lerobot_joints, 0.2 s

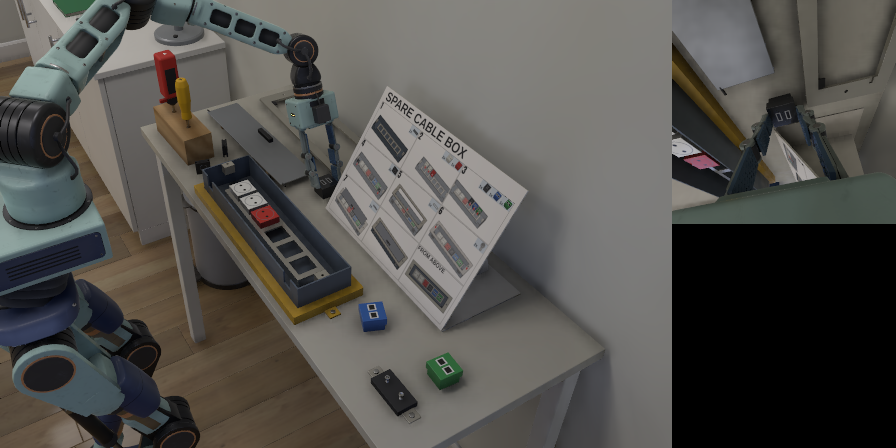R joints -46 73 -59 80 43 57 75, 604 37 48, 1 -34 -94, 100 4 0, 44. Torso joints 385. Base. Camera -25 -1100 974, 39 67 -64, 87 -50 0
{"j1.pos": -46.0, "j2.pos": 72.7, "j3.pos": -58.8, "j4.pos": 79.9, "j5.pos": 43.4, "j6.pos": 57.4, "j7.pos": 75.2, "grip.pos": 32, "t1.pos": 385.2, "forward.pos": 0.0, "left.pos": 0.0, "turn_left.pos": 0.0}

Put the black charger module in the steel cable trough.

{"j1.pos": -46.3, "j2.pos": 71.6, "j3.pos": -59.3, "j4.pos": 80.2, "j5.pos": 42.7, "j6.pos": 58.1, "j7.pos": 75.1, "grip.pos": 25, "t1.pos": 385.2, "forward.pos": -0.1, "left.pos": 0.0, "turn_left.pos": 0.0}
